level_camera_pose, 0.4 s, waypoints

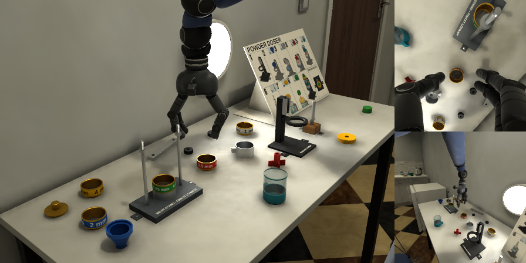R -8 471 1055, 0 100 0, -97 0 24, 67, tips 0 -46 176, 15 44 178, -15 44 178. Base. Camera 604, -1 41 91, 100 2 0
R498618514500600500403500524067t500500500i500500500m500500500 B500500500

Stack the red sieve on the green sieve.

R504637522500600500403500524067
